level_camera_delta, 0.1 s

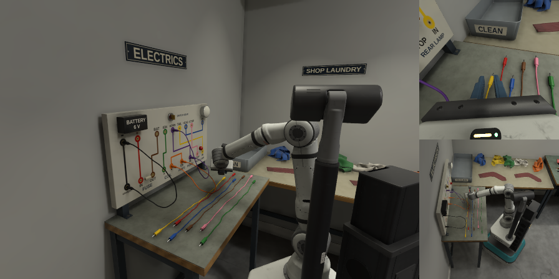R 75 433 1092, 12 63 77, 99 1 -16, 20. Base. Camera 492, 0 23 97, 100 0 0

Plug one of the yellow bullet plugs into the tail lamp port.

R501511506500502500507 B500500500
